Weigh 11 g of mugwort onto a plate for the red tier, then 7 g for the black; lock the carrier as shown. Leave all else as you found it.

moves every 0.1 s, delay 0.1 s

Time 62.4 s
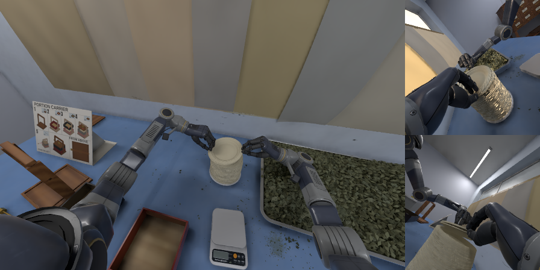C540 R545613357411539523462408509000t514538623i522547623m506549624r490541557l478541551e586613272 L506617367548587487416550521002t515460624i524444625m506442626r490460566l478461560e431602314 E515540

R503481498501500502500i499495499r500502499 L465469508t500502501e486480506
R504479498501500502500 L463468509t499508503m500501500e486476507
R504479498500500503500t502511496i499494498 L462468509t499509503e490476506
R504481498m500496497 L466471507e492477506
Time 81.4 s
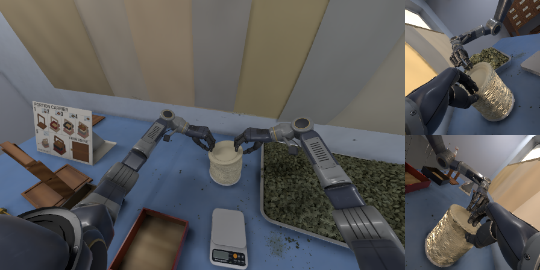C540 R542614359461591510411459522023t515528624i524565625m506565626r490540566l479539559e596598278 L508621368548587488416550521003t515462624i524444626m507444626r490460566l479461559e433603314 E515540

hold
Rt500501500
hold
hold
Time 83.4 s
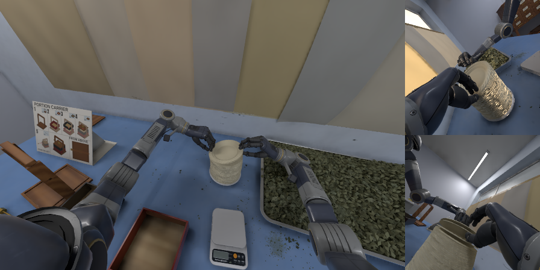C540 R544613358409535523466406509022t515529624i524565625m506565626r490540566l479539559e584613274 L508621368548587488416550521003t515462624i524444626m507444626r490460566l479461559e433603314 E515540

R494499500498500491500
R495498500498500491500
R497499499498500494500
hold
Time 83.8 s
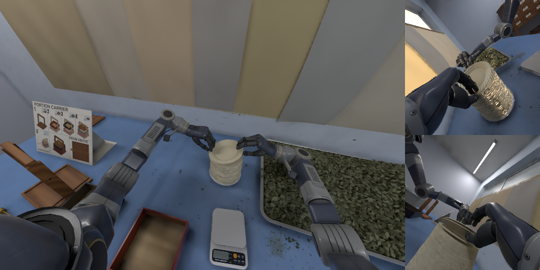C540 R542613359414546522455411511022t515529624i524565625m506565626r490540566l479539559e586612274 L508621368548587488416550521003t515462624i524444626m507444625r490460566l479461559e433603314 E515540

hold
hold
R501500499
R502502499
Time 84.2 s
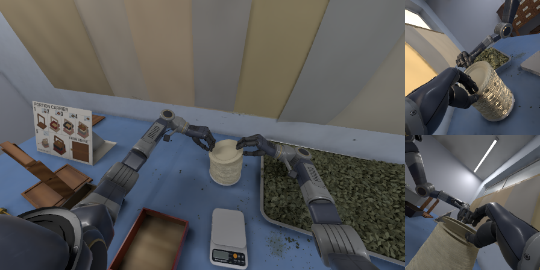C540 R542613359414547521454412512022t515529624i524565625m506565626r490540566l479539559e586612273 L508621368548587488416550521003t515462624i524444626m507444625r490460566l479461559e433603314 E515540

R503502498
R503502498
R504503498
R504502498
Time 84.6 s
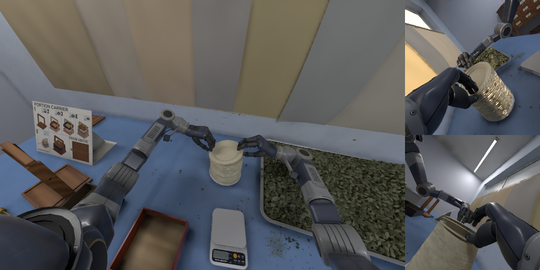C540 R543615359414547521455412512022t515529624i524565625m506565626r490540566l479539559e586612274 L508621368548587488416550521003t515462624i524444626m507444625r490460566l479461559e433603314 E515540

R505501498e505495502
R505500498
R506500497
R506500497
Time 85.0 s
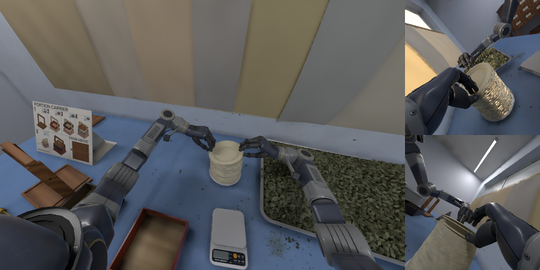C540 R545615358414547521455412512022t515529624i524565625m506565626r490540566l479539559e587611273 L508621368548587488416550521003t515462624i524444626m507444625r490460566l479461559e433603314 E515540

R506500497
R506499497
hold
Lm500500501
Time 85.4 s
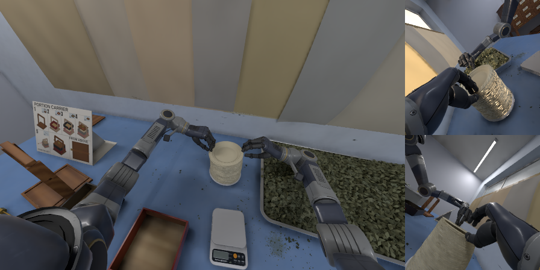C540 R548616358414547522455412512022t515529624i524565625m506565626r490540566l479539559e588611273 L508621368548587488416550521003t515462624i524444626m507444625r490460566l479461559e433603314 E515540

hold
hold
hold
hold
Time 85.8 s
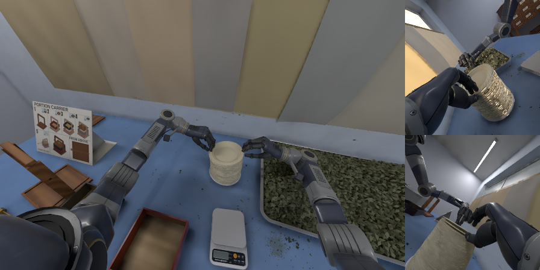C540 R548616358414547521454412512022t515529624i524565625m506565626r490540566l479539559e588611273 L508621368548587488416550521003t515462624i524444626m507444626r490460566l479461559e433603314 E515540

hold
Lm499500499
hold
R500499499500500498500
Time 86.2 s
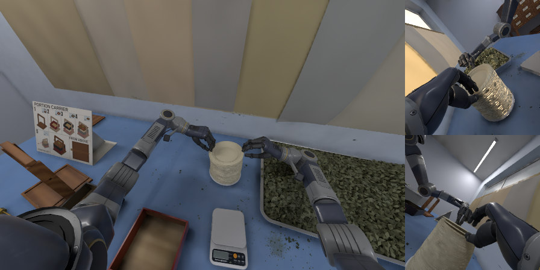C540 R548616358414547521454412512022t515529624i524565625m506565626r490540566l479539559e588611273 L508621368548587488416550521003t515462624i524444626m506444625r490460566l479461559e433603314 E515540

R498499499498500491500
R497498499497500485500
R496498499496500484500
R496498500496500484500
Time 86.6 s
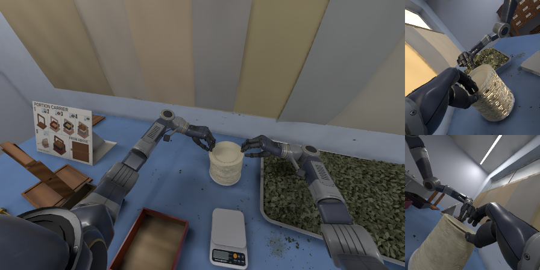C540 R548616358423560520441420514022t515529624i524565625m506565626r490540566l479539559e590610273 L508621368548587488416550521003t515462624i524444626m506444625r490460566l479461559e433603314 E515540

R496497500496500483500 Lm501500501
R496498500496500483500
R496498500496500484500
R495498500496500484500e508483507
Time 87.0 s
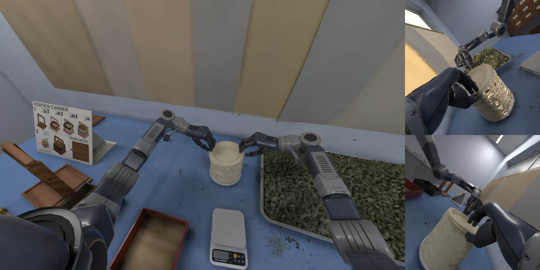C540 R547616358441579515423439519022t515529624i524565625m506565626r490540566l479539559e594606274 L508621368548587488416550521003t515462624i524444626m507444626r490460566l479461559e433603314 E515540

R495499499496500483500
R496499499496500485500
hold
R499499499500500498500 Lm500500499
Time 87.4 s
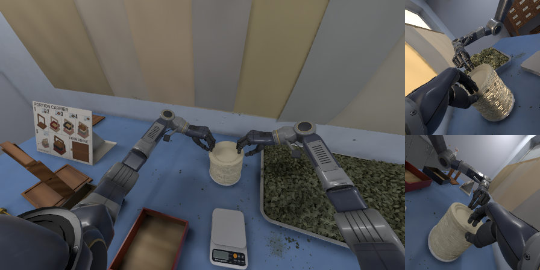C540 R545616358460591510411459522022t515529624i524565625m506565626r490540566l479539559e597599277 L508621368548587488416550521003t515462624i524444626m507444626r490460566l479461559e433603314 E515540

hold
hold
R500499499
hold
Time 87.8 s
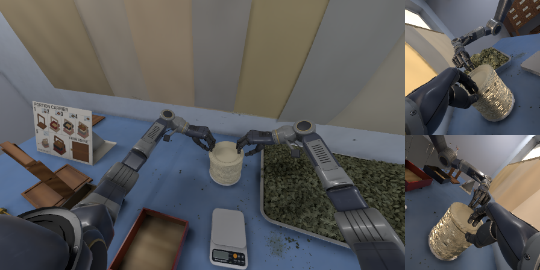C540 R546617358461591510411460522022t515529624i524565625m506565626r490540566l479539559e597598277 L508621368548587488416550521003t515462624i524444626m507444625r490460566l479461559e433603314 E515540

hold
R499499499
R497500499
R496500500
R496500500
R496500500
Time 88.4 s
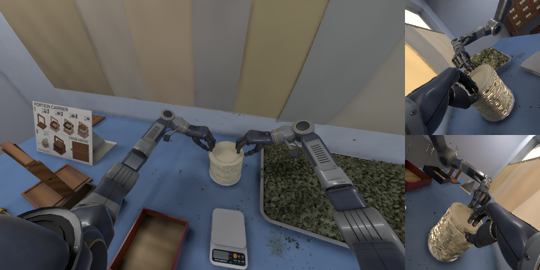C540 R544617358461591510411460522022t515529624i524565625m506565626r490540566l479539559e597599277 L508621368548587488416550521003t515462624i524444626m507444625r490460566l479461559e433603314 E515540

R496500500 Lm500500501
hold
R499499499
hold
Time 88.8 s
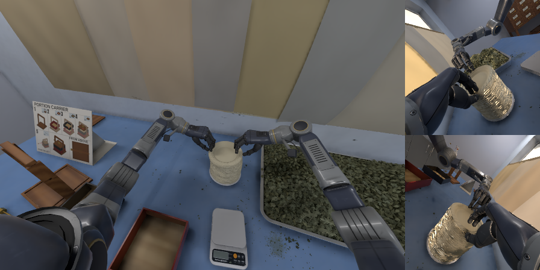C540 R543617359461591510411460522022t515528624i524565625m506565626r490540566l479539559e596599278 L508621368548587488416550521004t515463624i524444626m507444625r490460566l479461559e433603314 E515540

Lt500499500
hold
hold
hold
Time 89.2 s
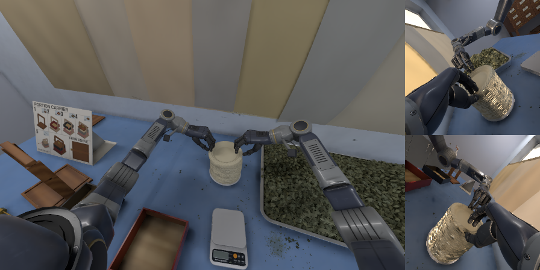C540 R543617359461591510411460522022t515528624i524565625m506565626r490540566l479539559e596599278 L508621368548587488416550521004t515463625i524444626m507444626r490460566l479461559e433603314 E515540

hold
L500499499
L500498499
R499498499 Lt500498500
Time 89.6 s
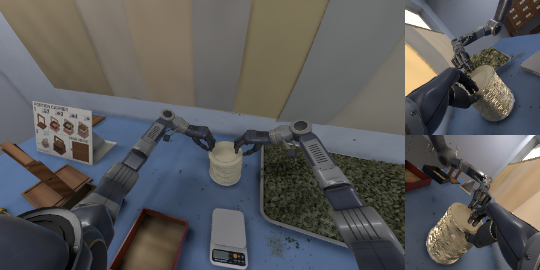C540 R543617359461591510411460522022t515528624i524565625m506565626r490540566l479539559e596599278 L508621368548587488416550521004t515463625i524444626m507444626r490460566l479461559e433603314 E515540

L500498499t500498499
R500497499
R500497499
R499496499 L500499498
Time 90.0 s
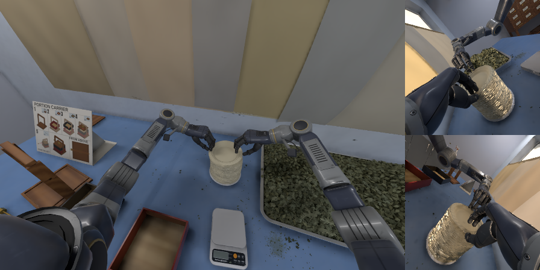C540 R543616359461591510411460522023t515528624i524565625m506565626r490540566l479539559e596598278 L508620368548587488416550521003t515462624i524444626m507444626r490460566l479461559e433602314 E515540

R499495499
R499494498
R499495498
R500497499
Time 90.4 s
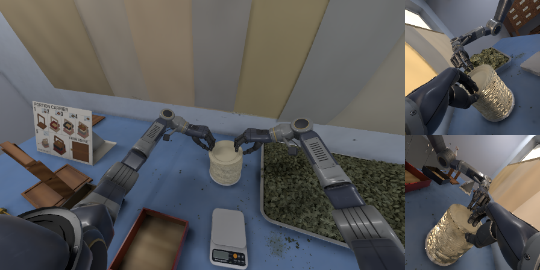C540 R543614359461591510411460522023t515528624i524565625m506565626r490540566l479539559e596598278 L508620368548587488416550521002t515462624i524444626m507444626r490460566l479461559e433602314 E515540

Lt499500500
hold
hold
R501499498501500506500
R502499498503500513500
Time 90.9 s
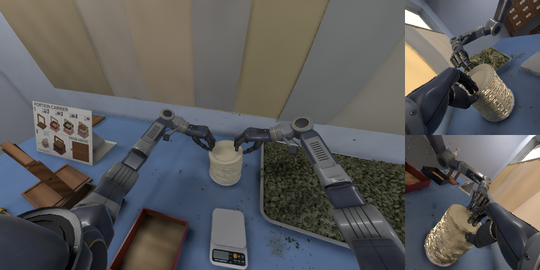C540 R543614359461591510411459522022t515528624i524565625m506565626r490540566l479539559e596597278 L508620368548587488416550521002t514462624i524444626m507444626r490460566l479461559e433602314 E515540

R503500498504500515500 Lt501500501
R503500498504500514500
R503501498504500514500t500502500
R502501498504500514500
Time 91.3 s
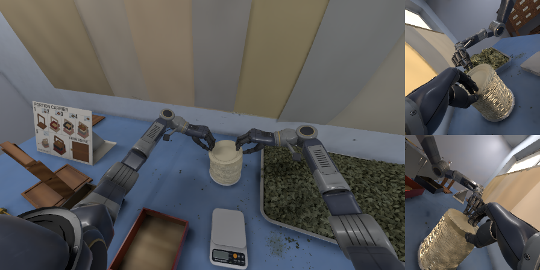C540 R543613359443581514422441520022t515528624i524565625m506565626r490540566l479539559e594604275 L508620368548587488416550521003t515462625i524444626m507444626r490460566l479461559e433602314 E515540

R502501498503500514500e495508498
R503500498503500514500
R503500498504500514500t500499500
R502501498504500514500
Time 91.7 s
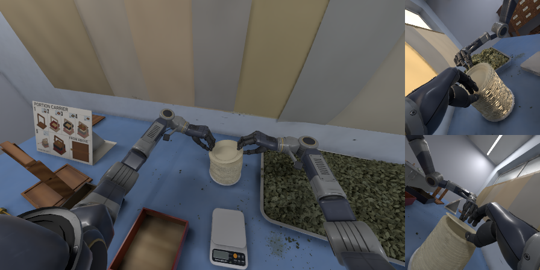C540 R544613359427566518436425516021t515530624i524565625m506565626r490540566l479539559e592608273 L508620368548587488416550521003t515462625i524444626m507444626r490460566l479461559e433602314 E515540

R502502498504500514500 L500499499
R502501498504500515500
R502501498504500515500
R501501498503500513500
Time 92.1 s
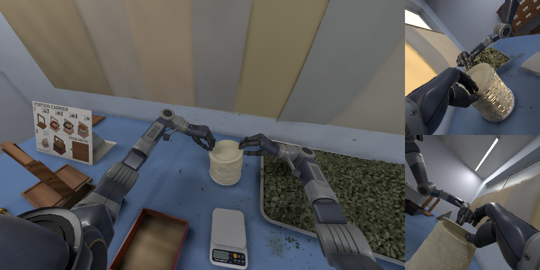C540 R545613358414546522455411511022t515529624i524565625m506565626r490540566l479539559e587611273 L508620368548587488416550521003t515462625i524444626m507444626r490460566l479461559e433602314 E515540

R499501499502500507500
R497500499
R496499499499499496500
R495499500498500493500
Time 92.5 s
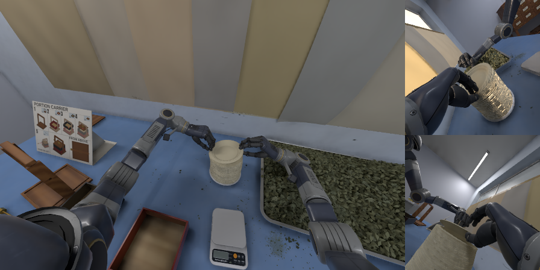C540 R544613359409535523466406508022t515529624i524565625m506565626r490540566l479539559e584612274 L508620368548587488416550521003t515462625i524444626m507444626r490460566l479461559e433602314 E515540

R495498500498500492500
R495499500498500492500
R497499499499500495500
hold
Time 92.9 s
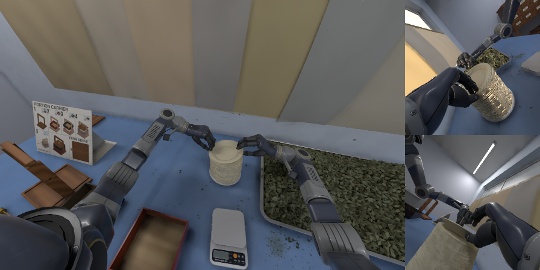C540 R542613359414546522456411511022t515529624i524565625m506565626r490540566l479539559e586612274 L508620368548587488416550521003t515462625i524444626m507444626r490460566l479461559e433602314 E515540

hold
R500500499t500504500i500496500m500495500
R500501499500500500500t500505500i500495500
Rt500505500i500495500m500494500
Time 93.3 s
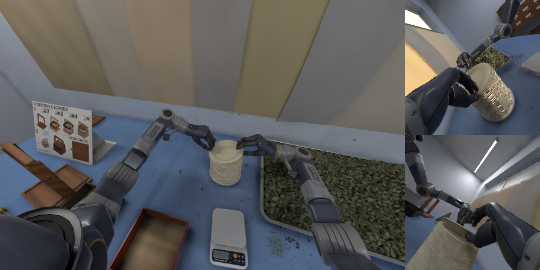C540 R542614359414547522455412511020t515529624i524565625m506564626r490540566l479539559e586612274 L508620368548587488416550521003t515462625i524444626m507444626r490460566l479461559e433602314 E515540

R501500498t500505500i500495500m500494500 L499499499
R501501498t500504500i500495500m500494500 L499498499
R501501498t500505500i500494500m500494500
R501501499t500505500i500494500m500494500
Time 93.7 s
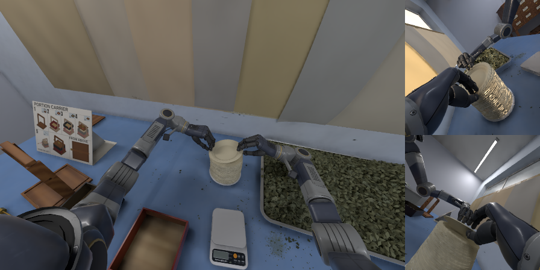C540 R543614359414547521454412511007t515535624i524558626m506556626r490540566l479539559e586612274 L507620368548587488416550521003t515462625i524444626m507444626r490460566l479461559e433602314 E515540

R501501499t500505500i500494500
Rt500502499i499498499m500498499 L499499499
R501500498t501508497i498497498m500496497r500500499
Rt502515494i498495497m499494496r500500497l500500497
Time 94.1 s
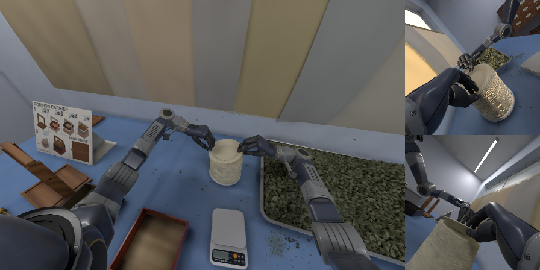C540 R543615359414547521455412511000t515538625i524553626m506552626r490540566l479539559e586612274 L507619368548587488416550521003t515462625i524444626m507444626r490460566l479461559e433602314 E515540

R500500499t502518493i498493497m499492496
Rt502516494r500500497
Ri499492497m499492496r500500497l501501498
Ri499492497l501501498
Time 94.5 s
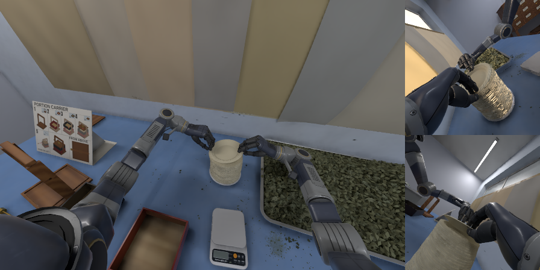C540 R543615359414547521454412511000t515540624i523553625m506551625r490540563l479540556e586612274 L507619368548587488416550521003t515462625i524444626m507444626r490460566l479461559e433602314 E515540

Rr500500497l500501498
L499498499
R500498498t501516494r500501497l500500498 L495491500e497493503
R501496498 L489483501e494489505
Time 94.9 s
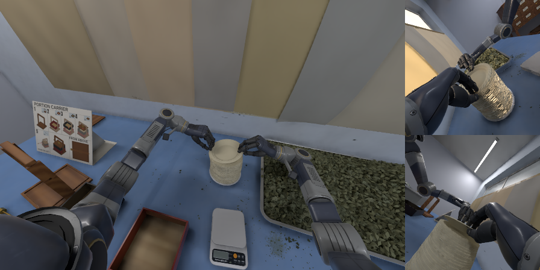C540 R543615359414547521454412511000t515540624i524553625m506551625r490540560l479541554e586612274 L507619368548587488416550521003t515462625i524444626m507444626r490460566l479461559e433602314 E515540

R502490498500500501500l500501498 L480476503e492486506
R502484498500500502500 L472472506500500499500e490483507
R503481498501500502500r500501499e506496500 L466470508
R503479498501500502500 L464469508
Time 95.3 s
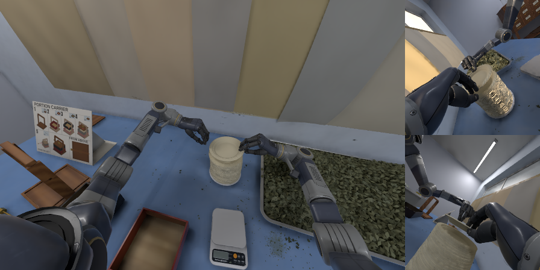C540 R544611359414546521456411511000t515540624i524552625m506551625r490541557l478541552e586612274 L499610370549587488416550521003t515462625i524444626m507444626r490460566l479461559e428597316 E515540

R504479497501500502500 L463468508
R504481497501500502500r499501499l500500499 L466470507
R502488498500500502500 L480482504
L495494500
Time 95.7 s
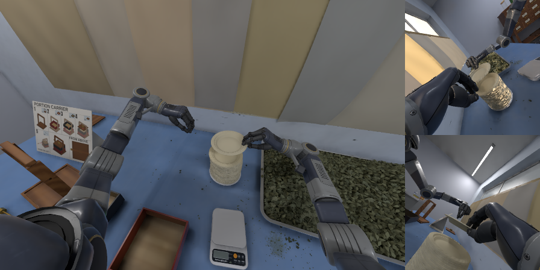C540 R545602358412543522458410510000t515540624i524552625m506551625r490542557l478542551e589610273 L483596374549586488416551521003t515462625i524444626m507444626r490460566l479461559e424587318 E515540

hold
hold
hold
R500499498
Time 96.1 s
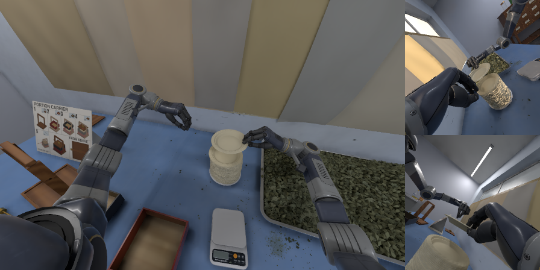C540 R545602358412542522459409510000t515540624i524552625m506551625r490542556l478542551e589610273 L481595375549586488416550521003t515462625i524444626m507444626r490460566l479461559e423586318 E515540

hold
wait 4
B497499503
B487494514
L500499497 B473488527
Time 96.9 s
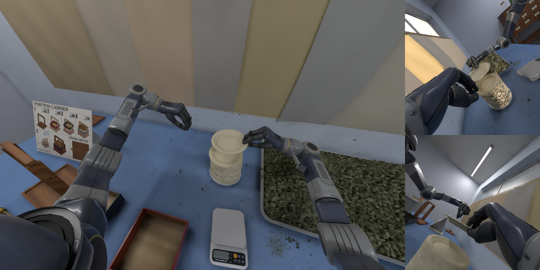C540 R545602358412542522459409510000t515540624i524552625m506551625r490542556l478542551e589610273 L481595375549586488416550521003t515462625i524444626m507444626r490460566l479461559e423586318 E515540

B461482539
B453478547
L501497496500500500500 B450476551
B451476550
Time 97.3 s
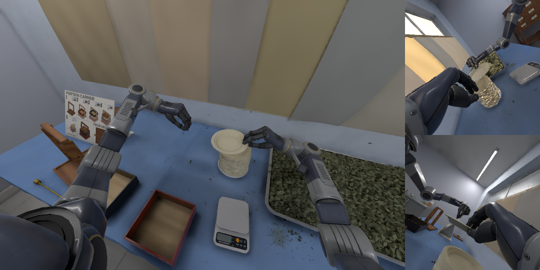C540 R545601357412542522459409510000t515540624i524552625m506551625r490542556l478542551e589611272 L481595374549586488416550521003t515462625i524444626m507444626r490460566l479461559e423586317 E515540

B457479545
B466483536
B477489524
hold
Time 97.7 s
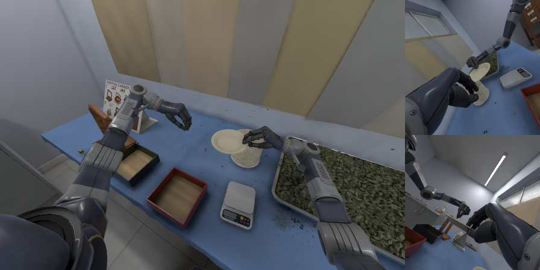C540 R546601359412542522459409510000t515540624i524552625m506551625r490542556l478542551e589610275 L481594375549586488416551521003t515462625i524444626m507444626r490460566l479461559e424586320 E515540

hold
L499502502
hold
hold
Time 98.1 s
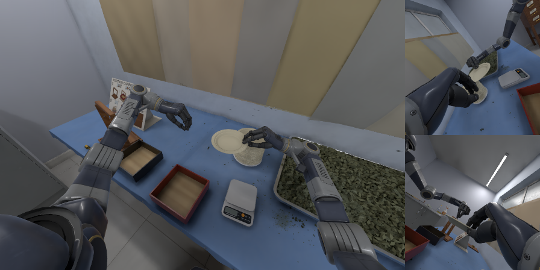C540 R546602359412542522459409511000t515540624i524552625m506551625r490542556l478542551e589610273 L481595375549586487416551521003t515462625i524444626m507444626r490460566l479461559e424585318 E515540

hold
hold
hold
hold
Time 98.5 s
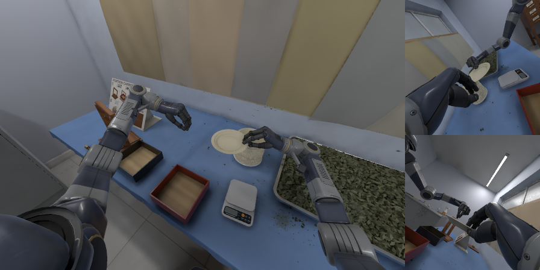C540 R546601358412542522459409510000t515540624i524552625m506551625r490542556l478542551e589611274 L481595375549586488416551521003t515462625i524444626m507444626r490460566l479461559e424586319 E515540

hold
E498501
E481505
E452512
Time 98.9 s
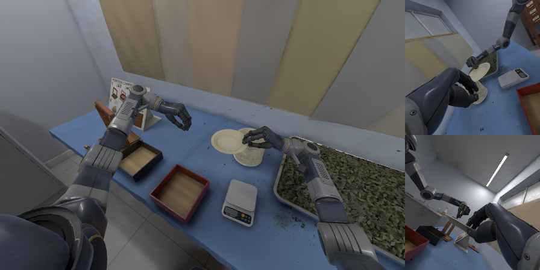C540 R545601358412542522459409510000t515540624i524552625m506551625r490542556l478542551e589610273 L481595375549586488416551521003t515462625i524444626m507444626r490460566l479461559e423586318 E515540

E423520
E409524
E417522
E444514
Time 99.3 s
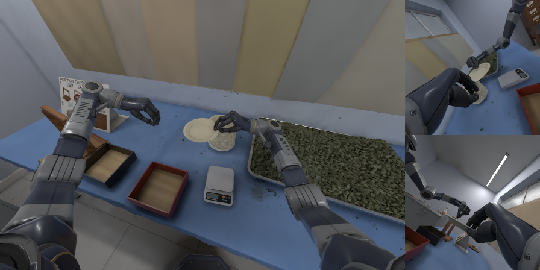C544 R509600366409542497458409499000t515540624i524552625m506551625r490542556l478542551e573609296 L442593365551586501414551497003t515462625i524444626m507444626r490460566l479461559e402584295 E499544

hold
hold
hold
hold
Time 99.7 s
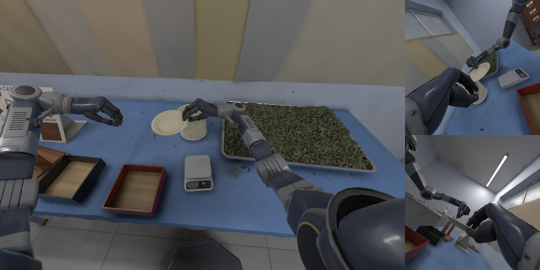C547 R482599366412542480459409491000t515540624i524552625m506551625r490542556l478542551e559608310 L417592352549586511416551481003t515462625i524444626m507444626r490460566l479461559e391583275 E488547

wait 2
Lt500500499
Lt511496499i502488502m500496501r500500501
Lt535482491i504458500m501474506r500501513l500501504
Lt546466478i505432486m500441501r497477546l497495525
Lt536454463i502433474m498417480r492427549l489464544
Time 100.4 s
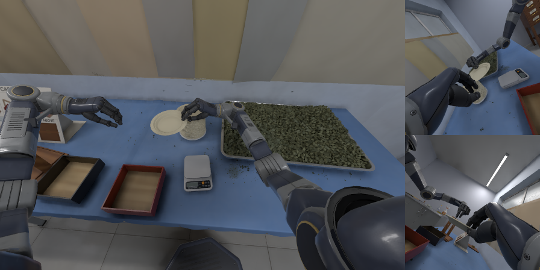C547 R482599366412542480459409491000t515540624i524552625m506551625r490542556l478542551e559608310 L417592351549586511416551481009t530457624i526428628m507436628r490461569l479461560e391583275 E488547

Lt507451458i499457475m497434473r493397514l485426528
Lt496467470i498482485r496425489l484427502
Lt492483484i498495495l488457485
Lt496498499i496508507m499503503r500496497l497488492
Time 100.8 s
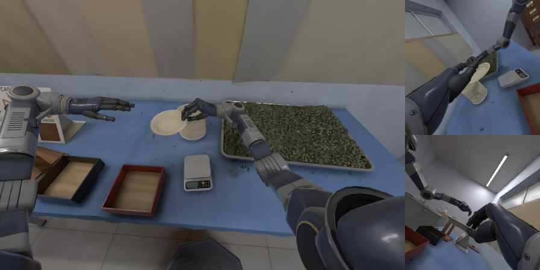C547 R482599366412542480459409491000t515540624i524552625m506551625r490542556l478542551e559608310 L417592351549586511416551481030t563401578i527361602m505352607r483366608l464396600e391583275 E488547

Lt498512509i491536524m499537519r501515509l500503503
Lt491527514i491569526m500586509r504567513l504535514
Rt500515494m500491495r500501500 Lt480539510i495577514m502593472r507593480l513570497
Lt467545497i499556500m502561452r506574455l514567470
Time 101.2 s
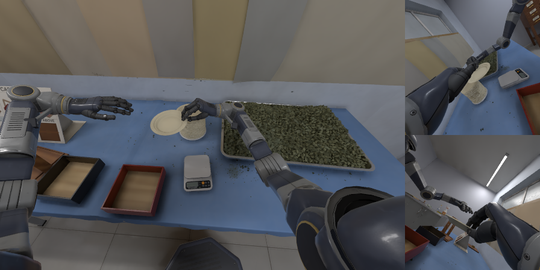C547 R482599366412542480459409491000t515540624i524552625m506551625r490542556l478542551e559608310 L417592351549586511416551481000t556409584i518395624m504394625r484387617l463394599e391583275 E488547

Lt475532494m502522464r504531456l504540458
Li500507498r501505480l504510473
Li500498501m500502494r500501493l504501492
R502501498 L502500498t494502497i500499500r500500495l502500496
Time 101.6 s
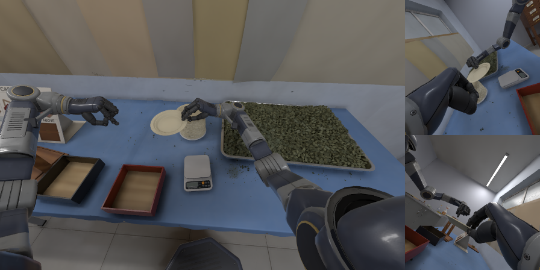C547 R482599366412542480459409491000t515540624i524552625m507551625r490543556l478542551e559608310 L417592351549586511416551481000t528454583i517452625m506456579r490460572l476462564e391583275 E488547

R510509489500504499500 L506504495t497501498i500501500r500499496
R520517478500509499500 L511508490501499500500
R525521472500512499500 L515510487502499501500t499500499
R525521472500512499500 L515510487502499501500
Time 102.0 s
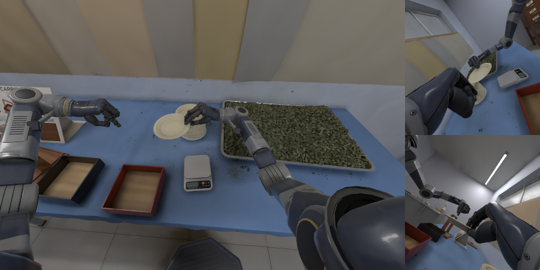C547 R486603361411543486457410494000t515540624i524552625m507551625r490543556l478542551e563616301 L420595349549586512416551481000t522456581i517452624m506457575r490460566l478462560e391587272 E488547

R524522473500511499500 L514511489502499500500
R523522474500511499500 L513512490
R523522474500511499500 L513511489501500500500
R523522474500510499500 L513510488502499501500
